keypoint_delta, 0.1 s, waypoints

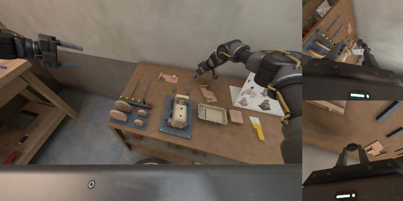R 321 557 618, -29 90 33, -76 0 -65, 31. L -318 288 435, 75 51 43, 44 -86 25, 71. Base. Head 0 55. Camera 1410, 0 82 57, 100 0 0

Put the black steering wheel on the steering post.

R476464472453505456501504448 L500499500500502501499502499 B500500501 E497499
